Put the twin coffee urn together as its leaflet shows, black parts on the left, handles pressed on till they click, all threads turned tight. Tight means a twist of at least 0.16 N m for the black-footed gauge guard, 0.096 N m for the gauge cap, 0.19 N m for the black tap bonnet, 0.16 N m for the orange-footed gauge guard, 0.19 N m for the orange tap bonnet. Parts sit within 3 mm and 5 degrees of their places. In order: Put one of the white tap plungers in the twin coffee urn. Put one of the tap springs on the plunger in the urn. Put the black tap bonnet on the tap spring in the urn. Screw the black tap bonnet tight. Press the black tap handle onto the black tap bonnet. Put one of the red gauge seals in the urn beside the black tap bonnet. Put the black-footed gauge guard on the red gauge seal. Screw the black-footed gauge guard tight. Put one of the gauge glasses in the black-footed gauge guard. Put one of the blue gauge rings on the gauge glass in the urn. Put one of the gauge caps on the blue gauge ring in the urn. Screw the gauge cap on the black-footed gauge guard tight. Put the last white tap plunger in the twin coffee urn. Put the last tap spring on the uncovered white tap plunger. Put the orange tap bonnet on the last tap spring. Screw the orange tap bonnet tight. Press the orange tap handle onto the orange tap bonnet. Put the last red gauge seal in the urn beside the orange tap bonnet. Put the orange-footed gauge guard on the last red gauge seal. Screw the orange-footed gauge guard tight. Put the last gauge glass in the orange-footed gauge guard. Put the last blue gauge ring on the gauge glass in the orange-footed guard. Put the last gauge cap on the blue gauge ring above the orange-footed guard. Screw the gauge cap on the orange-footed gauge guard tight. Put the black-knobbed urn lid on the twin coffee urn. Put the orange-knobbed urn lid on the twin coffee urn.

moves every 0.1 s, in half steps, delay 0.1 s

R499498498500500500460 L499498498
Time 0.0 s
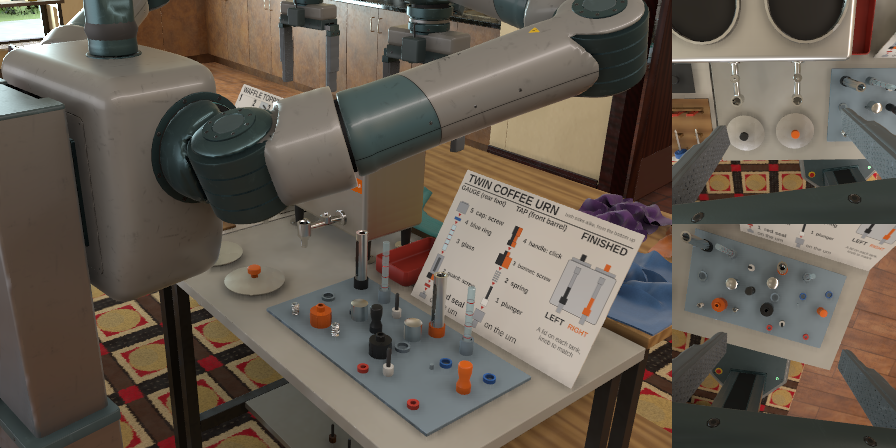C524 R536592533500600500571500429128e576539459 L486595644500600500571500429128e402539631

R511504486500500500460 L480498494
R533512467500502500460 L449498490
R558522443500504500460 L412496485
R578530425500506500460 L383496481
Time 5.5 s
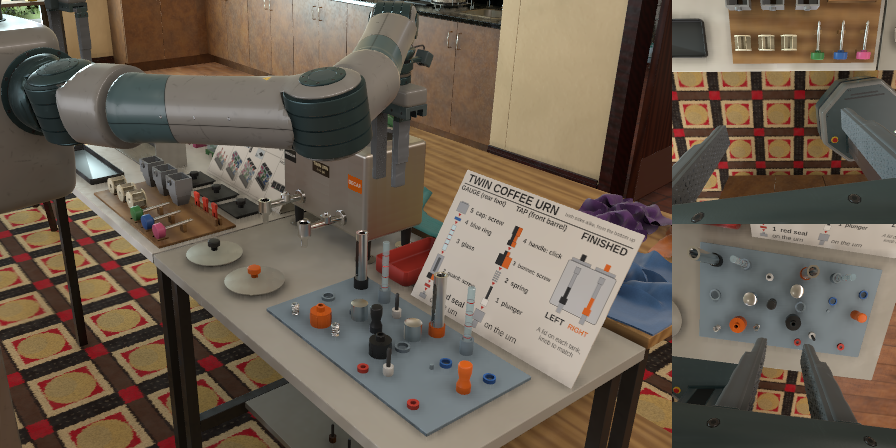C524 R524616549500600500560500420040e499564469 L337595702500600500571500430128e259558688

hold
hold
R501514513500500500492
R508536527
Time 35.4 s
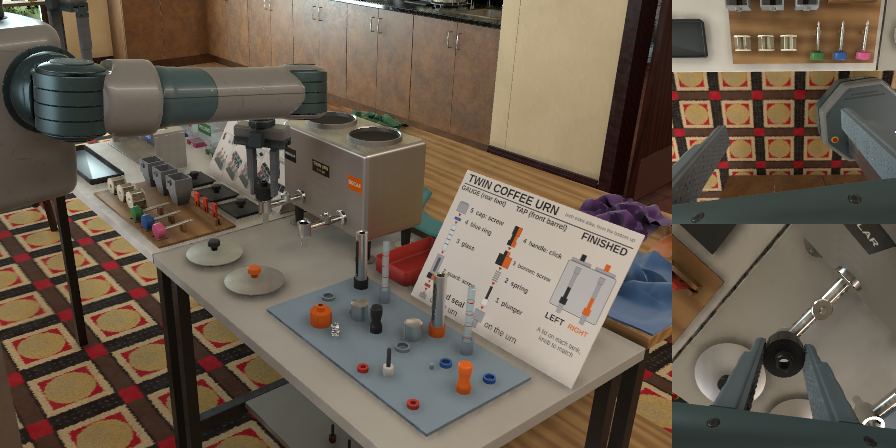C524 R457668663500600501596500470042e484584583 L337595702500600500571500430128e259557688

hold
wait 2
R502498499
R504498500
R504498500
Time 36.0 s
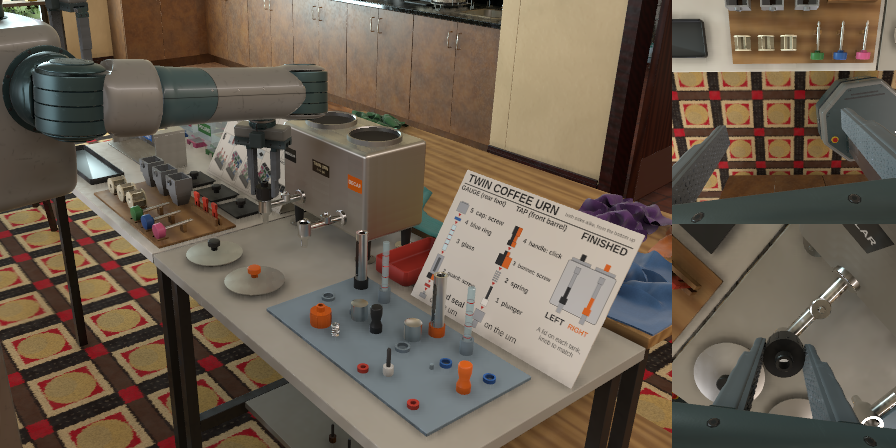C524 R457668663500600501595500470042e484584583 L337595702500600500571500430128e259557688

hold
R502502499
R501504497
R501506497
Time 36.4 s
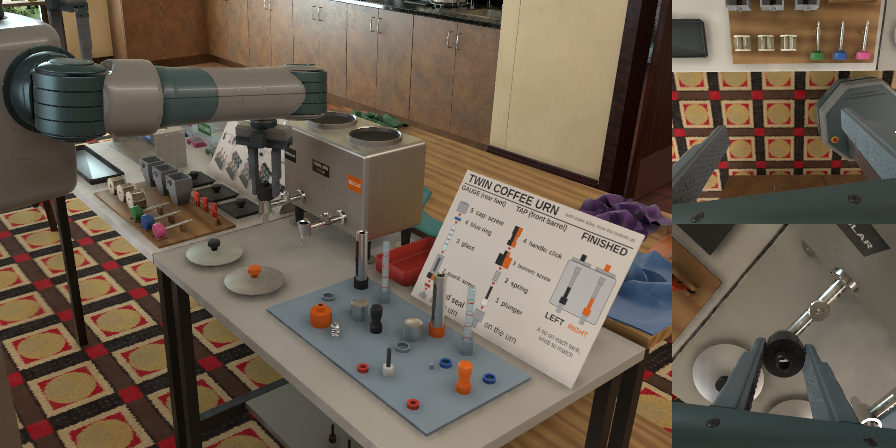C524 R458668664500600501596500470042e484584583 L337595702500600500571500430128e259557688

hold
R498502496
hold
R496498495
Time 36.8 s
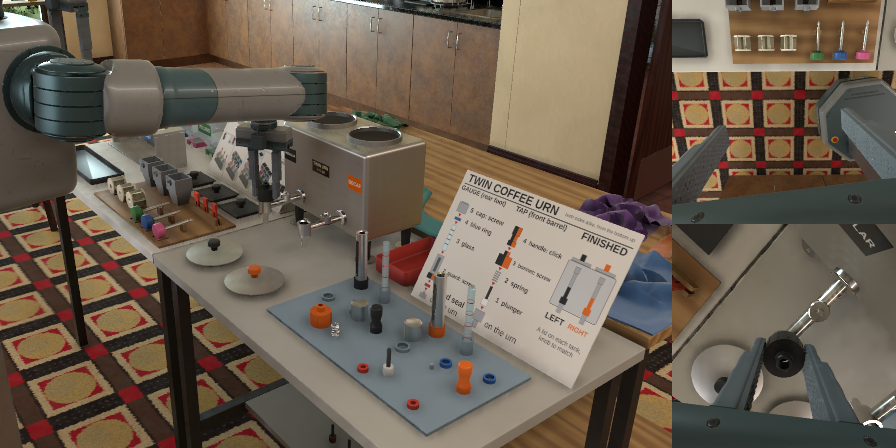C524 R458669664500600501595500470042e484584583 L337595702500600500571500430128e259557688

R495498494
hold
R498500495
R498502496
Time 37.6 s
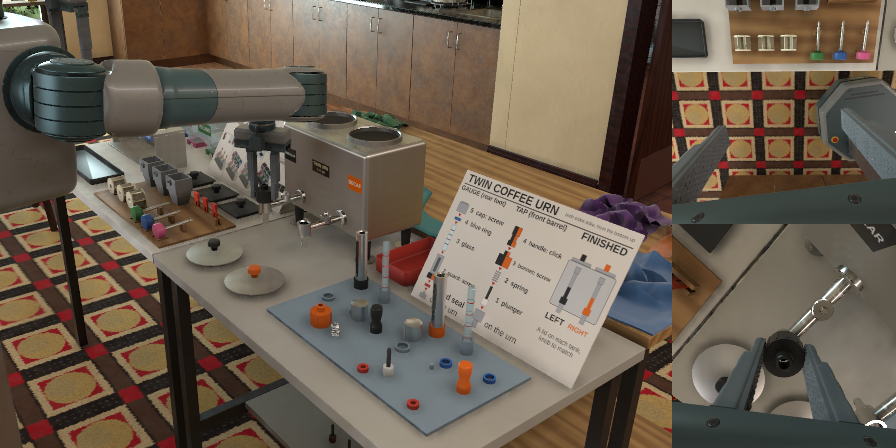C524 R457670663500600501596500470042e484585583 L337595702500600500571500430128e259557688

hold
hold
hold
R500500496500548500500
R500500496500596500500
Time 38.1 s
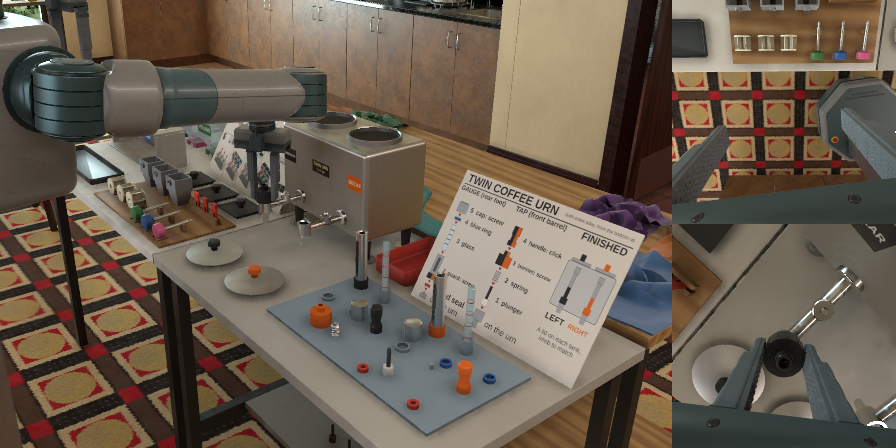C524 R457670663500600501594500465042e483585583 L337595702500600500571500430128e259557688

R500500496500632500500
R500500496500644500500
R500500496500648500500
R500500496500648500500
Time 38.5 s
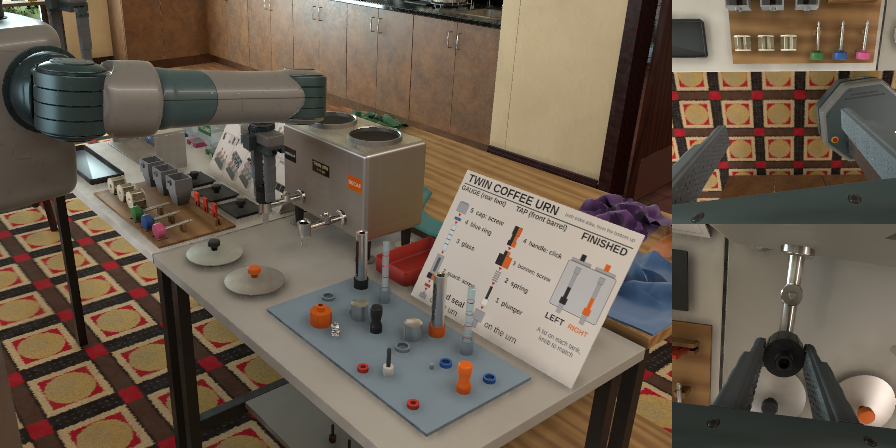C524 R457670663500600501551500414042e483586583 L337595702500600500571500430128e259557688

R500500496500648500500
R500500496501648502500
R500500496501650502500
R500498496501650502500e497510503
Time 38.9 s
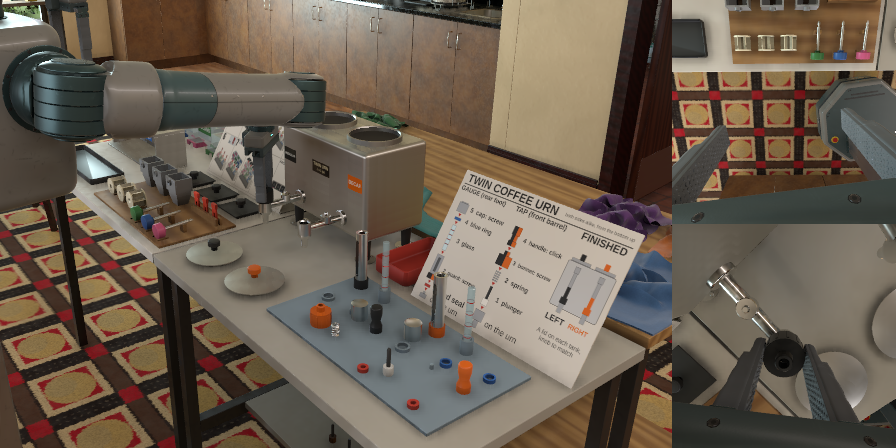C524 R457670664501600500459500409042e483588583 L337595702500600500571500430128e259557688

R500498496501650502500
R500498496501648502500
R500498496501648502500
R500498496501648502500
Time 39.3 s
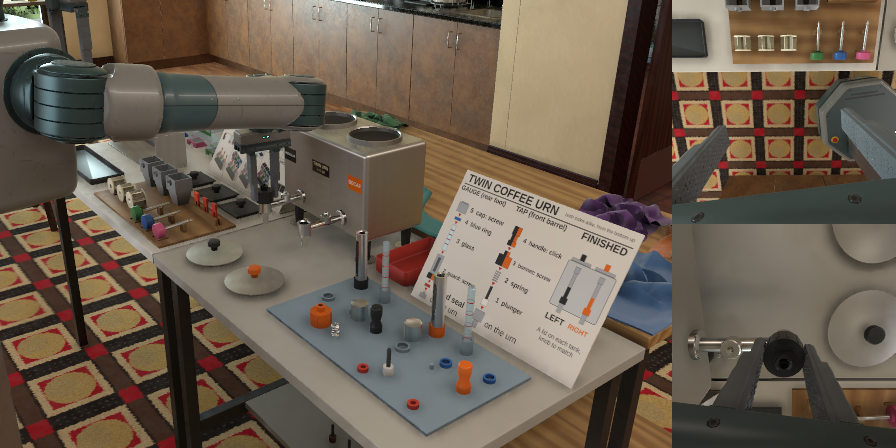C524 R457670664500600500408500461042e483589583 L337595702500600500571500430128e259558688

R500498496501650502500
R500498496501650502500
R500498496501650502500
R500498496501648502500
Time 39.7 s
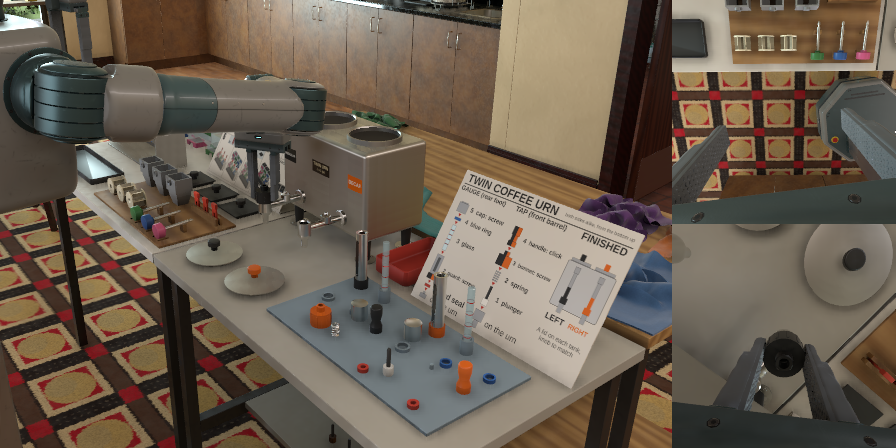C524 R457670664500600500410500544042e483591583 L337595702500600500571500430128e259558688

R500498496501648502500
R500498496501648502500e498508501
R500498496501648502500
R500498496501648502500
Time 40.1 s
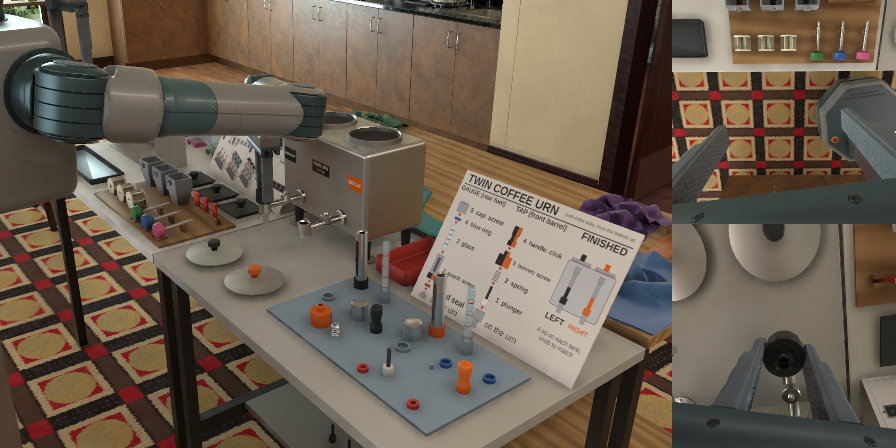C524 R457670664500600500474500597042e483593582 L337595702500600500571500430128e259558688

R500498496500644500500
R500498496500606500500
R500498496500554500510
R500498496500480500500
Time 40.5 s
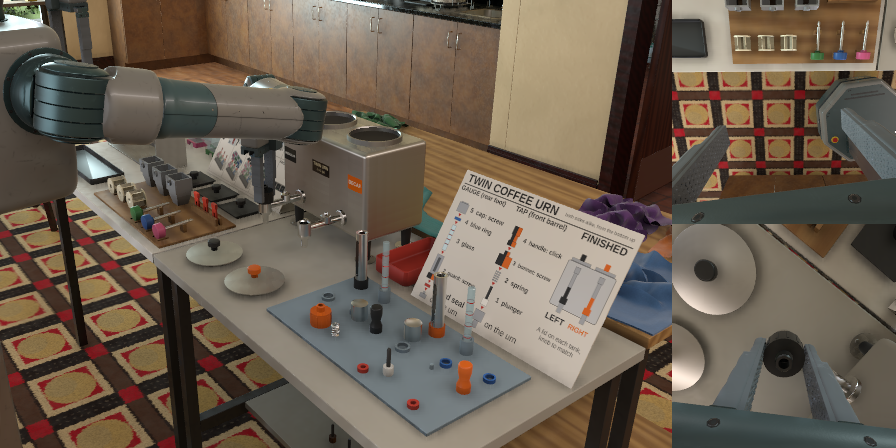C524 R457670663499600500548500588044e483595582 L337595702500600500571500430128e259558688

R500498496500418500500
R499498498500376500500
R499498498500360500500
R499498498501354502500
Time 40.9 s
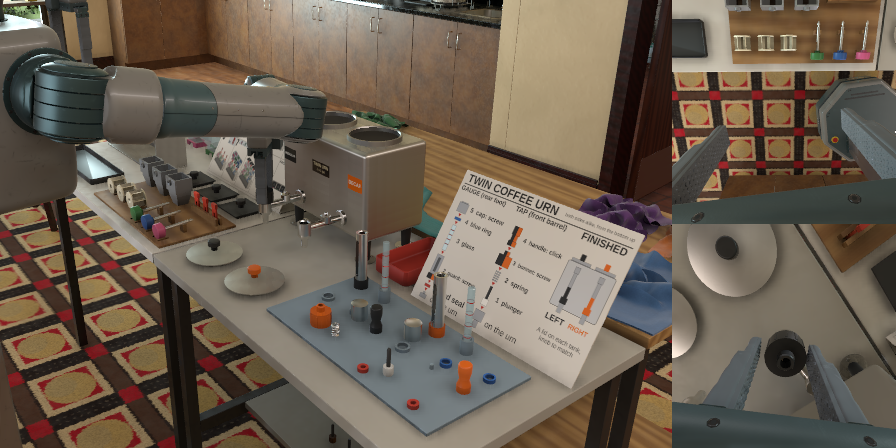C524 R457670663499600499493501600052e483593582 L338595702500600500571500430128e259558688

R499498498503352501500
R499496498503352501500
R500498496502352499500
R500498496500352500500
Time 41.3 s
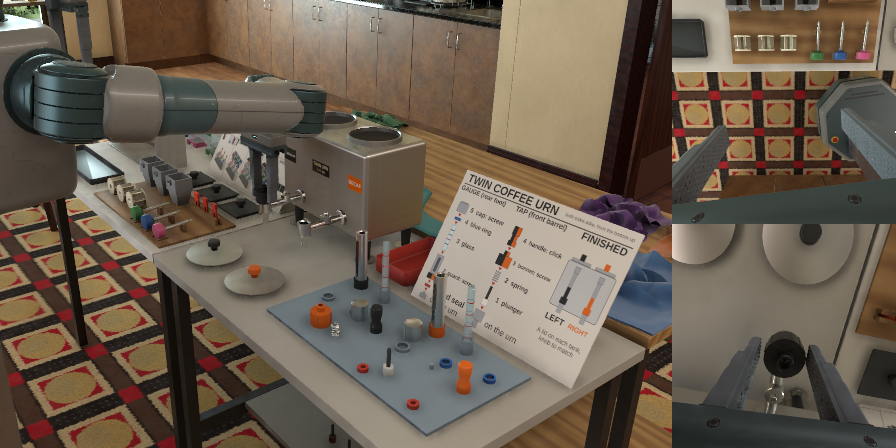C524 R457670663499600500427500568052e483592582 L337595702500600500571500430128e259558688

R501498497500352500500
R499496498500354500500
R499498498502354499500
R498498496502352499500
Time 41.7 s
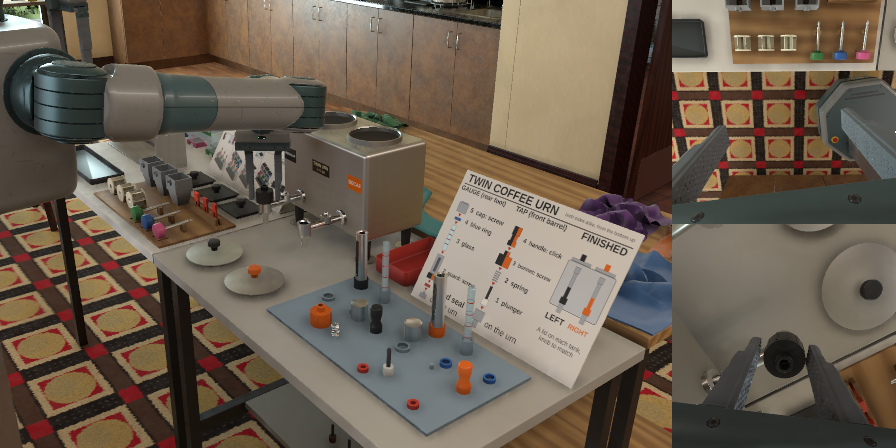C524 R457670663500600499402500479052e483589583 L337595702500600500571500430128e259558688

R501498497500352500500
R501498497500352500500
R501498497500352500500
R501498497500352500500
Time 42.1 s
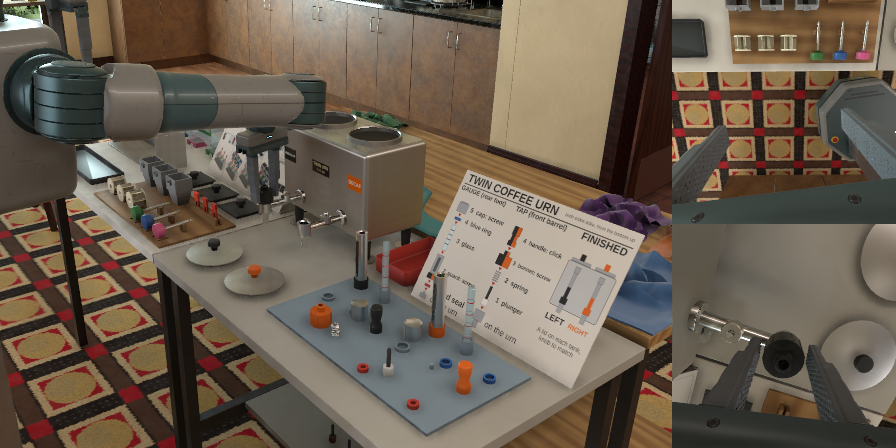C524 R457670663500600500443500418052e483588583 L337595702500600500571500430128e259558688

R501498497500352500500
R499498498500354500500
R499498498500354500500
R498498496500352500500
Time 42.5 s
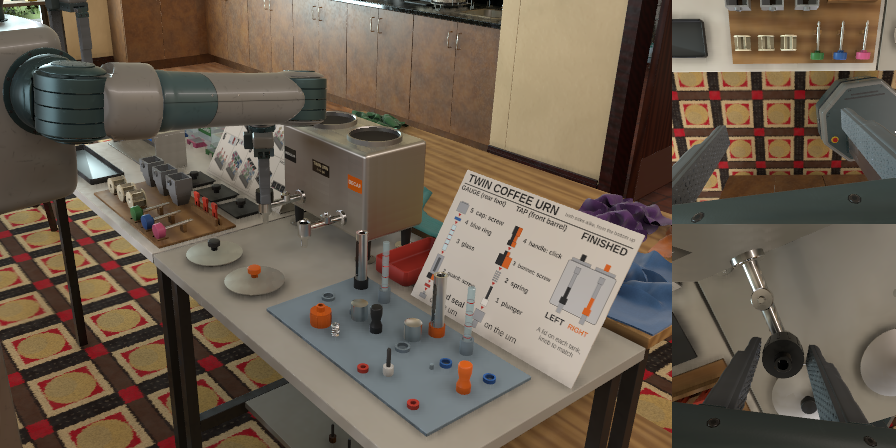C524 R457670663500600500534500406052e483586583 L337595702500600500571500430128e259558688

R498498496500352500500
R498498496500356500500
R501498497500392500500
R501498497500436500500
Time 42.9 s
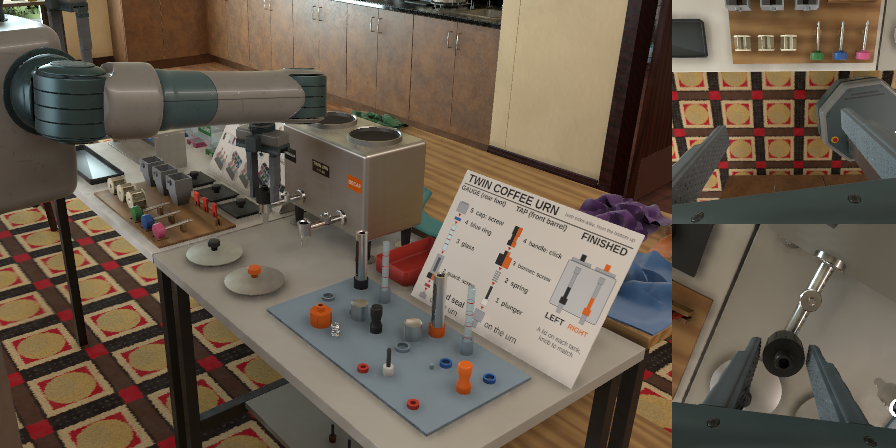C524 R457670663500600500588500453052e483586583 L337595702500600500571500430128e259558688

hold
hold
hold
hold
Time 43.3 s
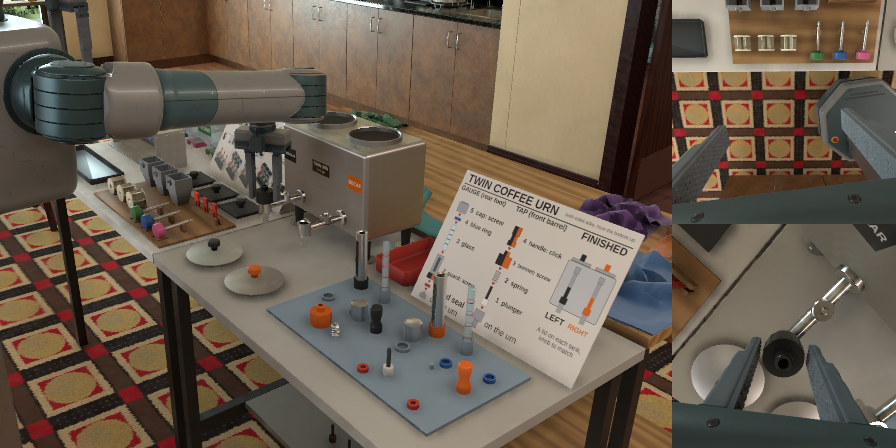C524 R457670663500600500596500470052e483585583 L337595702500600500571500430128e259558688

R499496498500500500460
R499496498500500500460
R499498498500500500460
R501498497502502499490
R501498497502518499490
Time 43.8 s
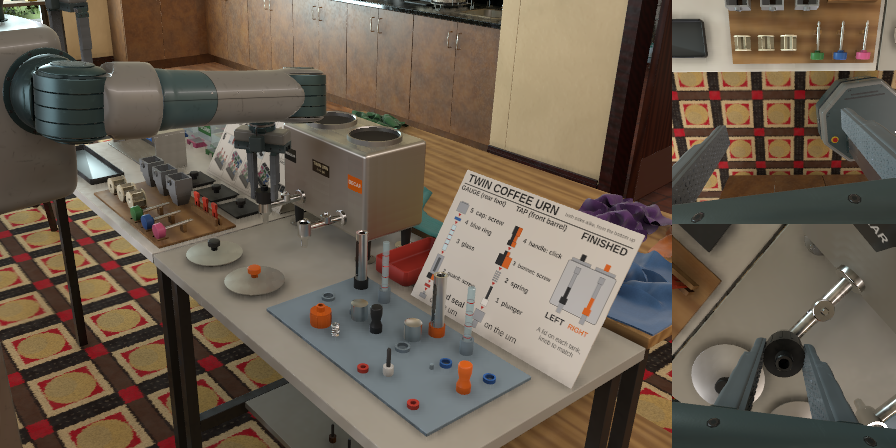C524 R457670663500600500596500470041e483585584 L337595702500600500571500430128e259558688

R501498497500562500490
R501498497500606500500
R501498497500634500500
R500498496500642500500
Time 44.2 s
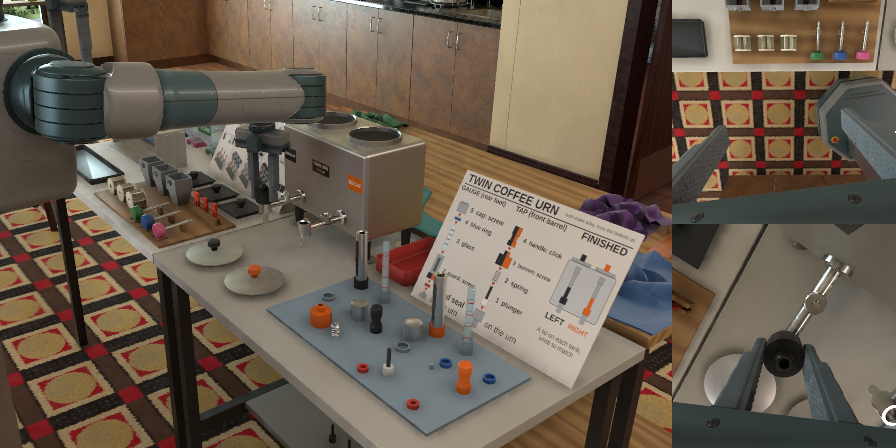C524 R457670663500600500577500437041e483586584 L337595702500600500571500430128e259558688

R500498496500646500500
R500498496500648500500
R500498496500648500500
R500498496500648500500
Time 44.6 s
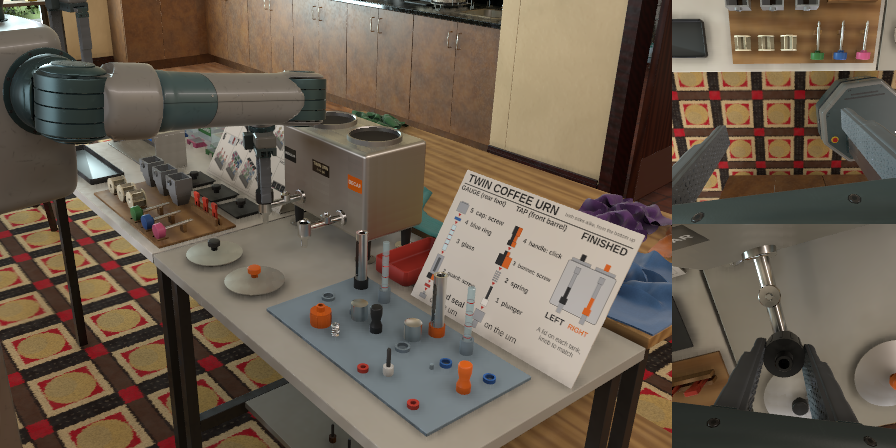C524 R457670663500600500504500400041e483588583 L337595702500600500571500430128e259558688

R500498496500648500500
R500498496500648500500
R500498496500648500500e495506504
R500498496500648500500
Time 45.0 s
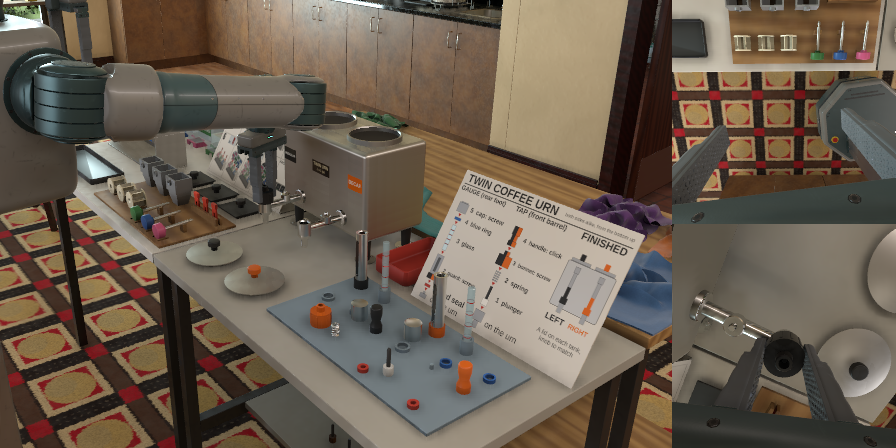C524 R457670664500600500435500424041e483589583 L337595702500600500571500430128e259558688

R500498496500648500500
R500498496500648500500
R500498496500648500500
R500498496500648500500
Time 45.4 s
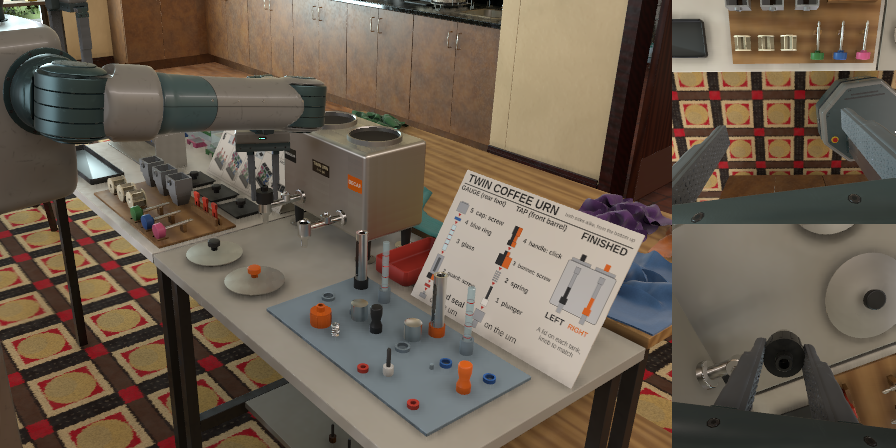C524 R457671664500600500400500499041e483590583 L337595702500600500571500430128e259558688

R500498496500648500500
R500498496500648500500
R500498496501648502500
R500498496501648502500
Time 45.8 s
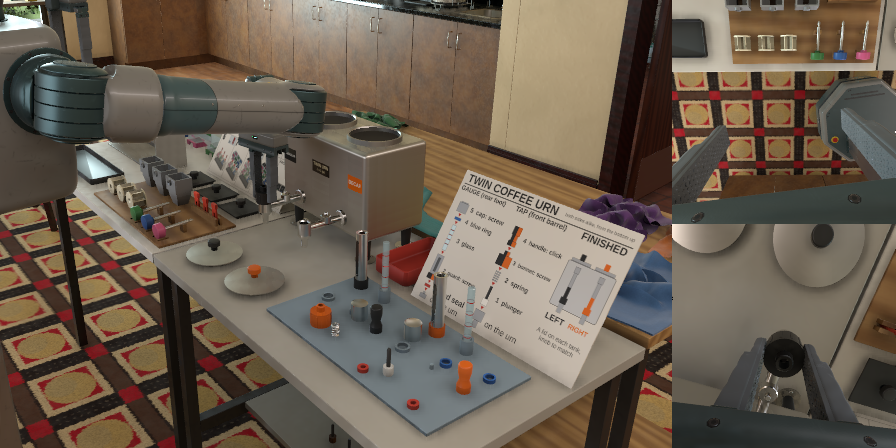C524 R457671664500600500434500575041e483592583 L337595702500600500571500430128e259558688

R500498496501648502500
R500498496501648502500
R500498496501634502500
R500496496500590500500
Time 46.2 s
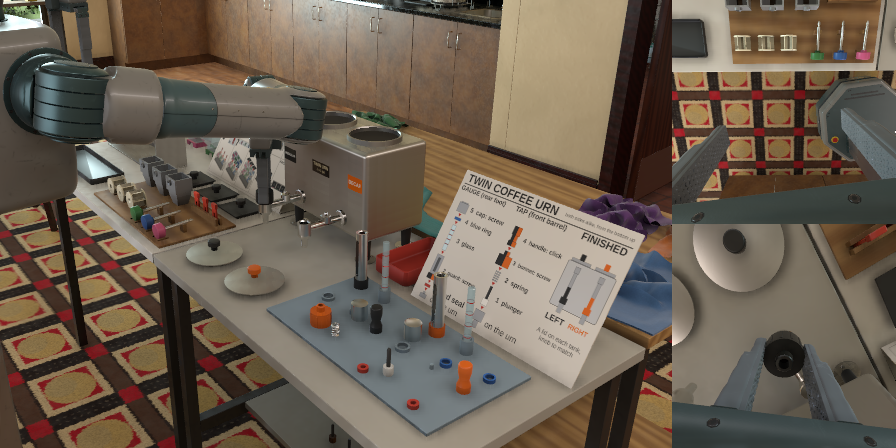C524 R457671663500600500513500599041e483595582 L337595702500600500571500430128e259558688

R500496496500532500511
R500496496500460500500
R498496496500404500500
R499498498500370500500
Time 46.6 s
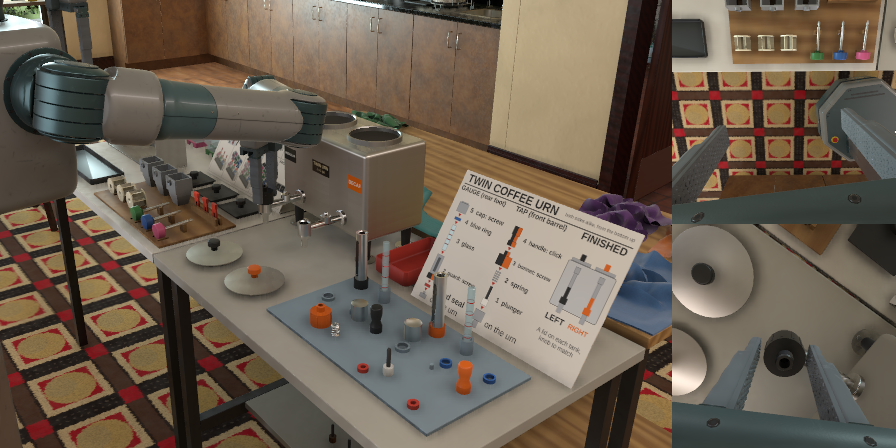C524 R457671663500600500542500591052e482596582 L337595702500600500571500430128e259558688

R499500498500356500500
R499498498501354502500
R498498496501352502500
R500496496502352499500
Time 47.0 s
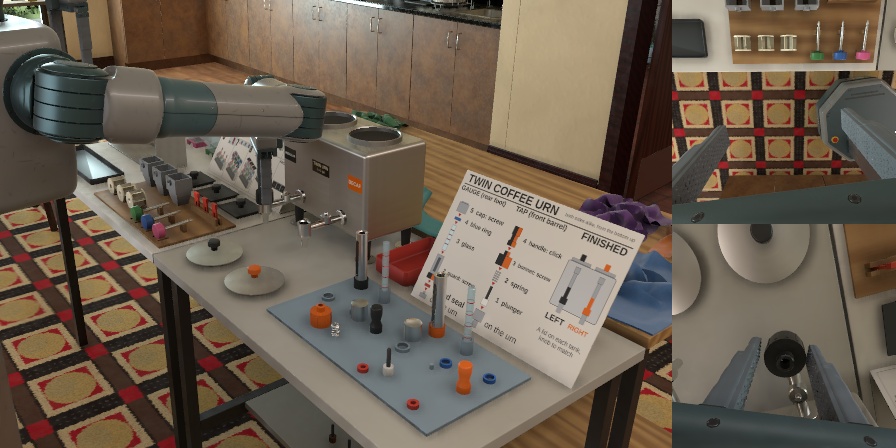C524 R457671663499600499456500590052e483593582 L337595702500600500571500430128e259558688

R501496497502352499500
R501498497500352500500
R499500498500352500500
R499498498500352500500
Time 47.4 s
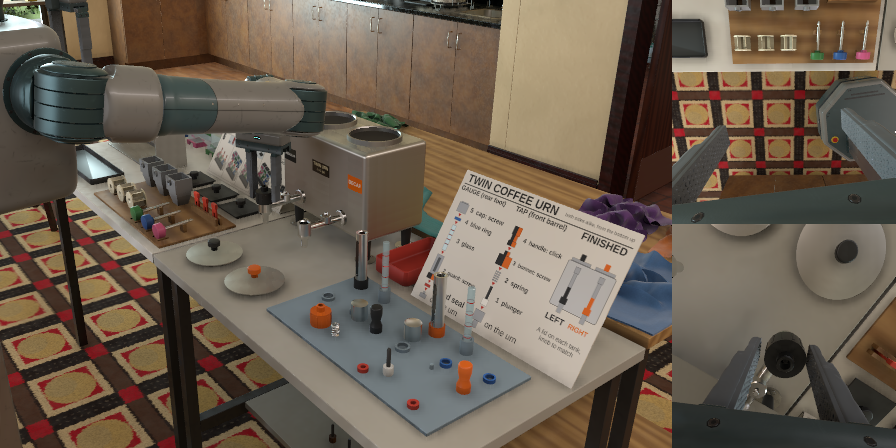C524 R457671663500600499407500536052e483591583 L337595702500600500571500430128e259558688

R499496498500352500500
R500496496500354500500
R500498496500354500500
R501498497501352502500
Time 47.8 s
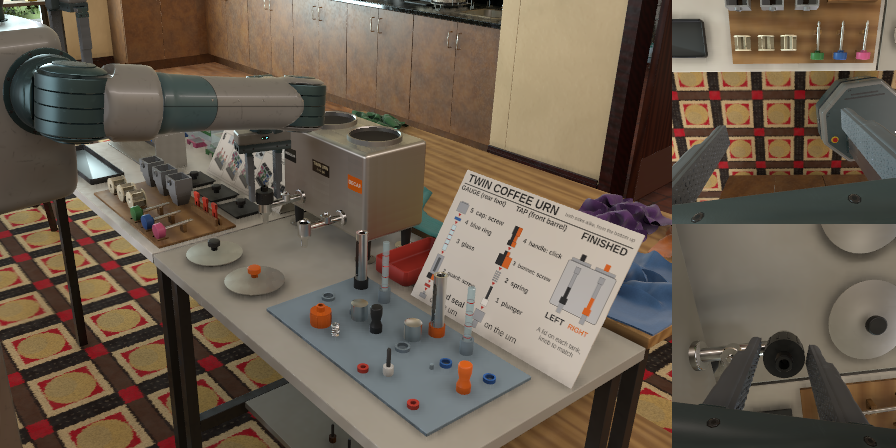C524 R457670663500600499412500453052e483589583 L337595702500600500571500430128e259558688

R499498498501352502500
R499498498500352500500
R499498498500352500500
R499498498500352500500
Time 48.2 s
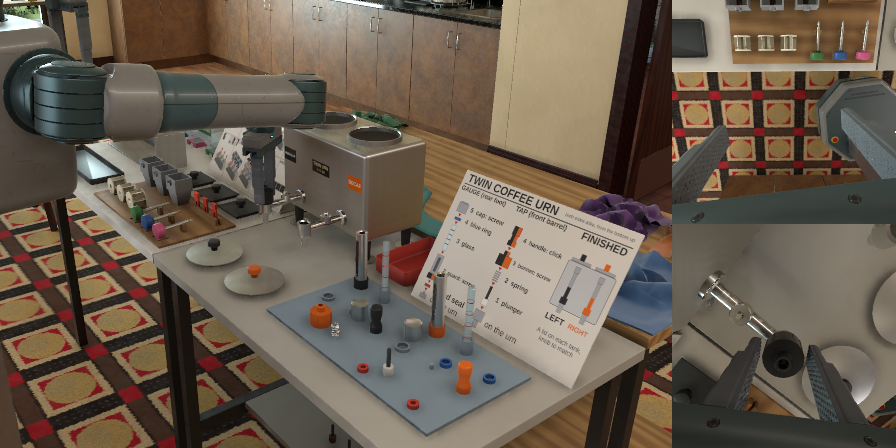C524 R457671663500600500488500401052e483587583 L337595702500600500571500430128e259558688

R501498497500352500500
R501498497502354499500
R500498496502354499500
R498498496500364500500
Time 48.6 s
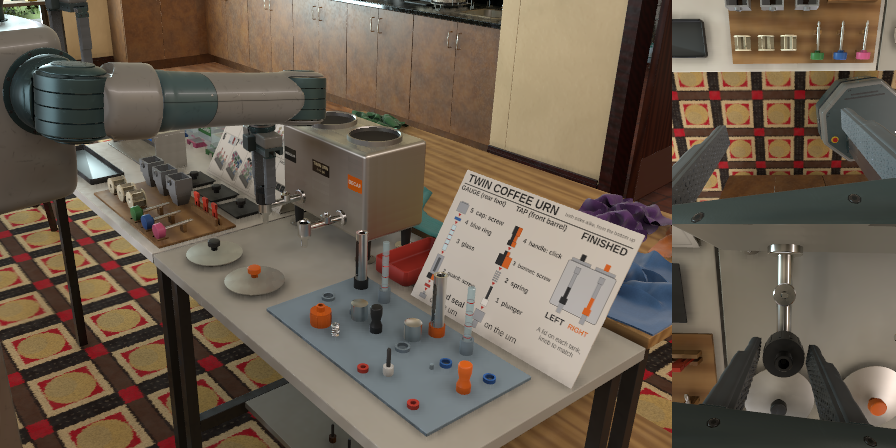C524 R457671663500600500559500419052e483586583 L337595702500600500571500430128e259558688

R498498496500404500500
hold
R501498497500482500500
hold
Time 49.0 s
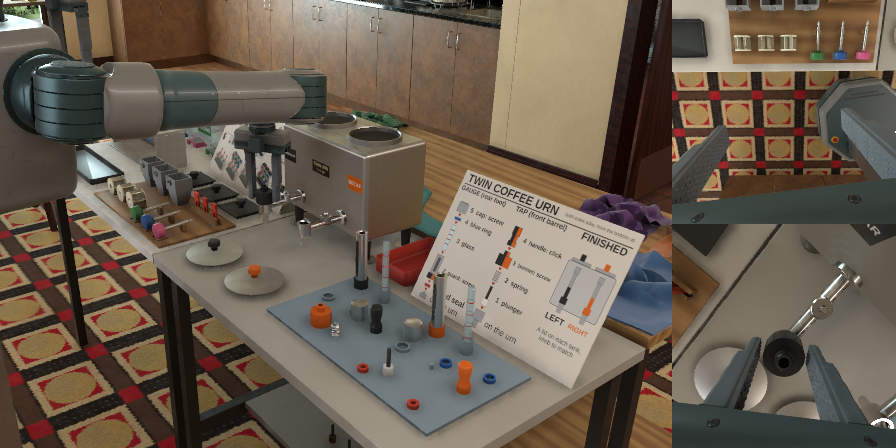C524 R457671663500600501595500468052e483586583 L337595702500600500571500430128e259558688

hold
R499498498500500500460
R499498498500500500460
R501498497500500500460
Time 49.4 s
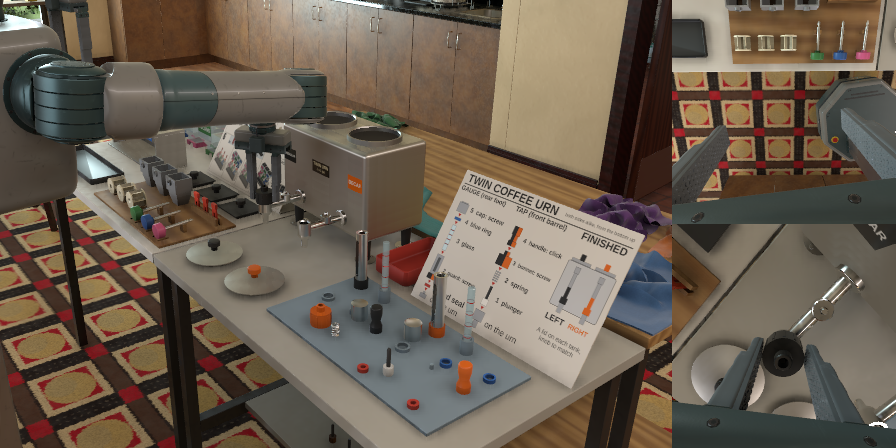C524 R457671663500600500595500470042e483586583 L337595702500600500571500430128e259558688

R501498497500500500490
R501498497500500500490
R501498497500530500490
R501498497500576500500
R501498497500616500500
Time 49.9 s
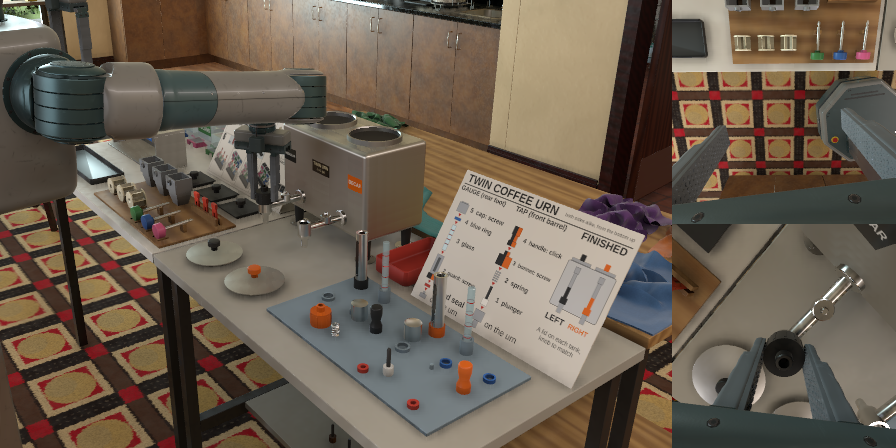C524 R457671663500600500594500467042e483586583 L337595702500600500571500430128e259558688

R501498497500638500500
R501498497500644500500
R501498497500648500500e495502504
R503498497500648500500
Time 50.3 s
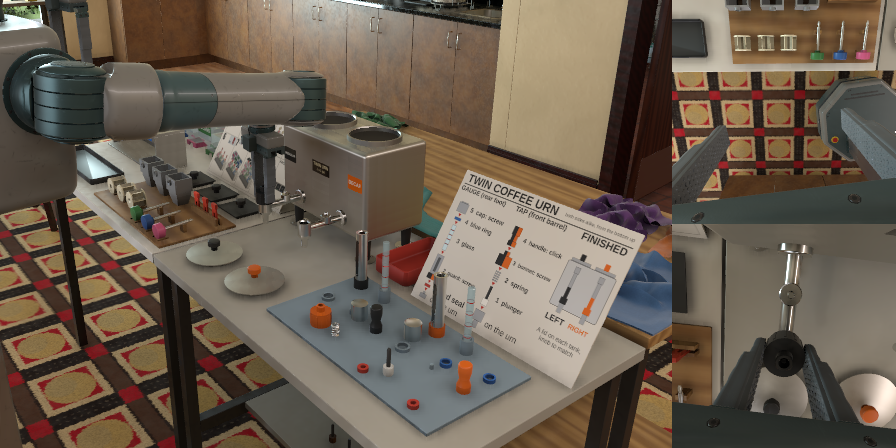C524 R457671663500600500540500408042e483587583 L337595702500600500571500430128e259558688

R502498495500648500500
R502498495500648500500
R502498495500648500500
R502498495500648500500
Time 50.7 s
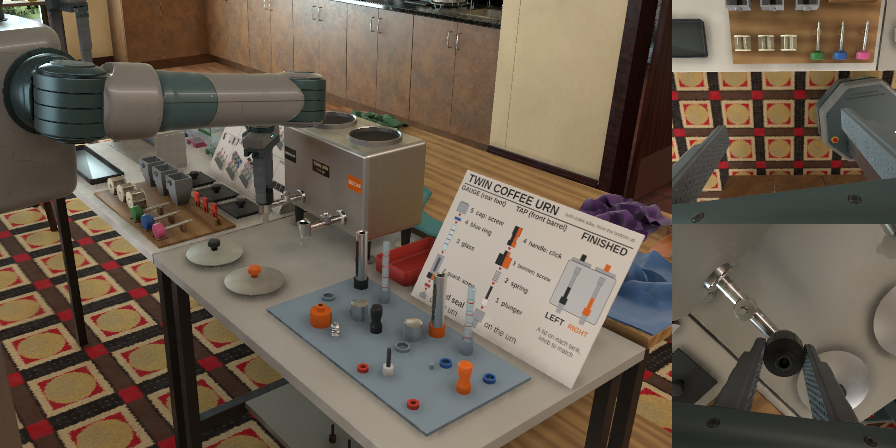C524 R457671664500600500467500406042e483587583 L337595702500600500571500430128e259558688

R502498495498648501500
R502498495498648501500
R500498496500648500500
R499498494501648502500
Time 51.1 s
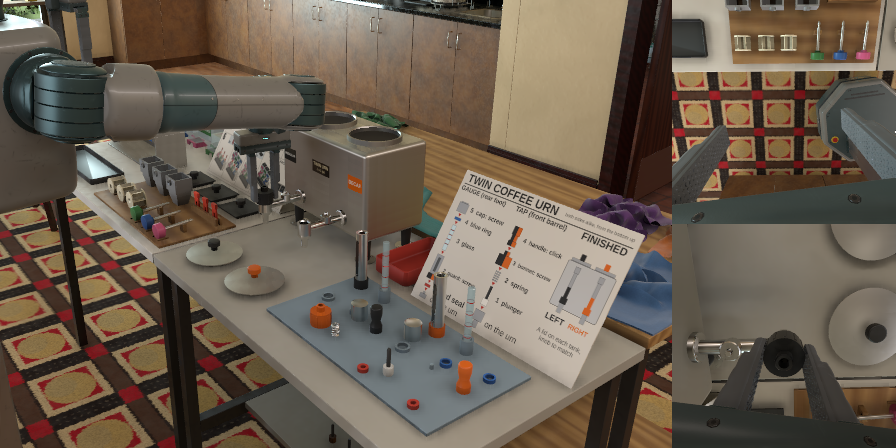C524 R457671664500600500407500463042e483589583 L337595702500600500571500430128e259558688

R499498494501648502500
R499498494501648502500
R499498494501648502500
R499498494501648502500
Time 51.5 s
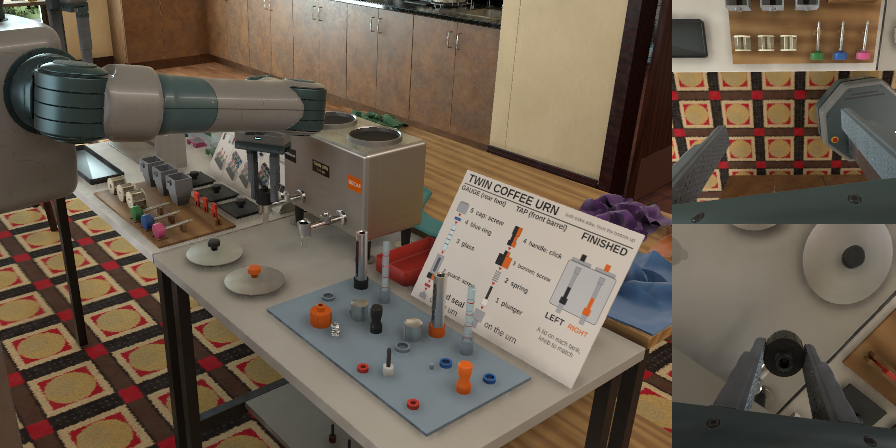C524 R457671664500600500411500546042e483591583 L338595702500600500571500430128e259558688

R499498494501648502500
R499498494501648502500
R498498496501648502500
R498498496501648502500e497512499
